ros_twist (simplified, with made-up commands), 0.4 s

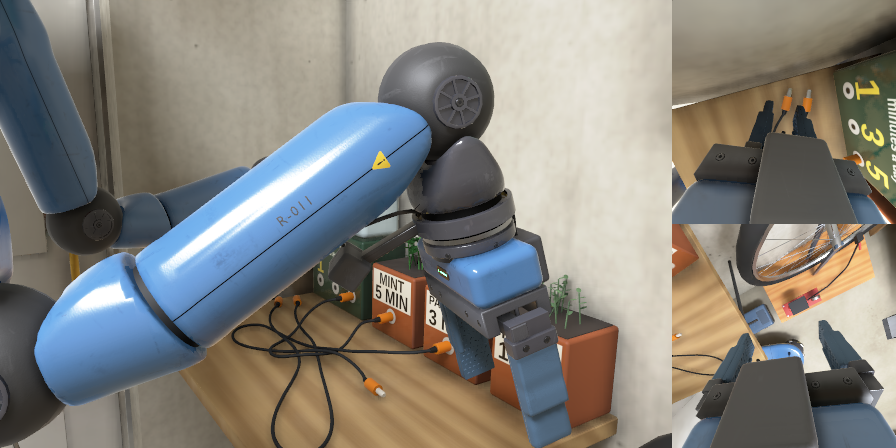R 534 -221 183, 30 0 -95, 0 -100 0, 94. L 460 506 63, 6 39 -92, 99 -15 0, 30. Base. Camera 308 -591 396, 24 95 -20, 97 -24 0

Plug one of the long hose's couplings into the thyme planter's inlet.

right_twist: {linear: {x: 0.000, y: 0.000, z: 0.000}, angular: {x: 0.00, y: 0.00, z: 0.00}}
right_gripper: {position: 0.094}
left_twist: {linear: {x: -0.003, y: 0.006, z: -0.002}, angular: {x: -0.01, y: 0.01, z: 0.02}}
left_gripper: {position: 0.030}
cmd_vel: {linear: {x: 0.000, y: 0.000}, angular: {z: 0.000}}
